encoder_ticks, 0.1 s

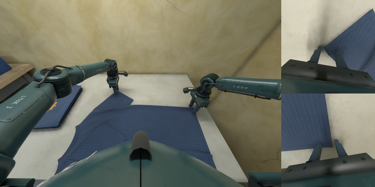R joints 91 57 -115 94 -89 68 -54, 454 -326 821, -5 1 -100, 100 0 -5, 43. L joints 82 14 -104 40 -81 76 -64, 614 180 819, -4 0 -100, -100 -1 4, 43. Torso joints 378. Base. Head 0 46. Camera 110 0 1307, 70 0 -72, 0 -100 0
3088,2697,742,3121,1038,2825,1436,43,2984,2208,862,2498,1121,2912,1317,43,378,0,0,2048,2048,2569

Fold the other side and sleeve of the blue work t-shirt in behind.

3086,2696,742,3120,1037,2823,1436,43,2982,2207,862,2496,1121,2910,1316,43,378,0,0,2048,2048,2568
